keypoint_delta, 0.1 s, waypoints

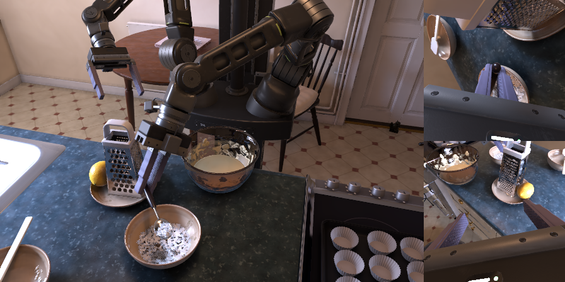R -266 477 902, 37 58 -73, -79 -21 -57, 110. L -152 538 564, -38 79 -48, 73 58 37, 13. Camera 1551, 0 59 81, 100 0 0

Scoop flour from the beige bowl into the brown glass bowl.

R500500500500501499500500499 L501499498490495499507509508
